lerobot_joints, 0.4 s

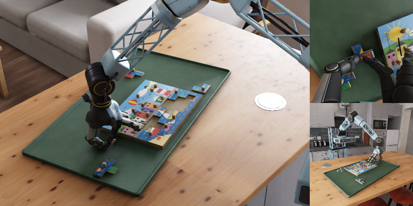R joints 16 61 32 86 126 -45 -23, 841 29 38, 10 -12 -99, -43 -90 7, 9, tips 0 -18 176, 30 120 161, 0 14 178, -30 119 162. Torso joints 725. Base. Camera 73 1161 1160, 37 -73 -58, -90 -44 -3
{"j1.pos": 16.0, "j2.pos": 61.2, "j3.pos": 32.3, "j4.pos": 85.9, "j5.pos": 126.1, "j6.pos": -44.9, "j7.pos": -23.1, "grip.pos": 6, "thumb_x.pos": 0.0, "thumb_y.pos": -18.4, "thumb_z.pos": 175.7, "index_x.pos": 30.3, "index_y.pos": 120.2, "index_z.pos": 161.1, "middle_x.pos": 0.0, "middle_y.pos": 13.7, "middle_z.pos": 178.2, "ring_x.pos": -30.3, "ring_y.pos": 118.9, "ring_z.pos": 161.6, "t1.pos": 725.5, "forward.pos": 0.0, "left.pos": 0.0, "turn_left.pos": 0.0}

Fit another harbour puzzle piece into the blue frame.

{"j1.pos": 18.3, "j2.pos": 59.1, "j3.pos": 34.8, "j4.pos": 87.2, "j5.pos": 126.7, "j6.pos": -46.6, "j7.pos": -27.8, "grip.pos": 0, "thumb_x.pos": 0.0, "thumb_y.pos": -15.7, "thumb_z.pos": 175.1, "index_x.pos": 30.3, "index_y.pos": 116.1, "index_z.pos": 164.5, "middle_x.pos": 0.0, "middle_y.pos": 10.2, "middle_z.pos": 177.4, "ring_x.pos": -30.3, "ring_y.pos": 116.5, "ring_z.pos": 163.7, "t1.pos": 725.5, "forward.pos": 0.0, "left.pos": 0.0, "turn_left.pos": 0.0}
